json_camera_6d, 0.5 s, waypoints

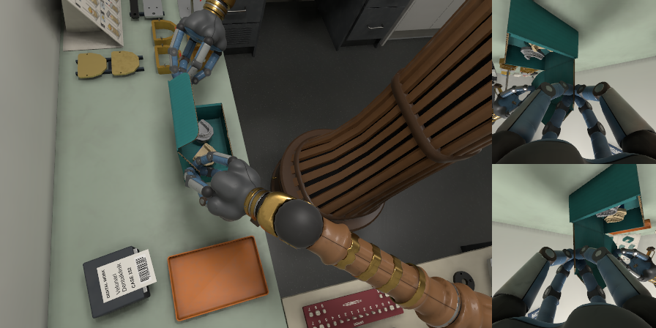R -171 -229 756, -47 87 14, 47 38 -79, 2, tips 0 -10 178, 12 1 178, 1 11 179, -10 0 178. L -116 18 656, -73 -30 62, -18 95 24, 2, tips 0 11 177, 12 0 177, 1 -10 178, -10 0 177. Base. Camera 1624, 12 -39 -91
{"right": {"position": [-0.171, -0.229, 0.756], "rotation": [0.746, 0.306, 0.592, 0.472, 0.384, -0.794], "gripper": 0.002, "thumb": [0.000, -0.010, 0.178], "index": [0.012, 0.001, 0.178], "middle": [0.001, 0.011, 0.179], "ring": [-0.010, 0.000, 0.178]}, "left": {"position": [-0.116, 0.018, 0.656], "rotation": [0.661, -0.064, 0.748, -0.183, 0.953, 0.243], "gripper": 0.002, "thumb": [0.000, 0.011, 0.177], "index": [0.012, 0.000, 0.177], "middle": [0.001, -0.010, 0.178], "ring": [-0.010, 0.000, 0.177]}, "base": [0.000, 0.000, 0.000]}

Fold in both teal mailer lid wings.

{"right": {"position": [-0.156, -0.208, 0.750], "rotation": [0.670, 0.613, 0.418, 0.161, 0.430, -0.889], "gripper": 0.000, "thumb": [0.000, 0.016, 0.160], "index": [-0.024, 0.000, 0.149], "middle": [-0.002, -0.028, 0.147], "ring": [0.025, 0.000, 0.150]}, "left": {"position": [-0.109, -0.004, 0.668], "rotation": [0.458, -0.352, 0.816, 0.130, 0.935, 0.331], "gripper": 0.000, "thumb": [0.000, -0.013, 0.160], "index": [-0.024, 0.000, 0.149], "middle": [-0.002, 0.026, 0.149], "ring": [0.023, -0.003, 0.151]}, "base": [0.000, 0.000, 0.000]}
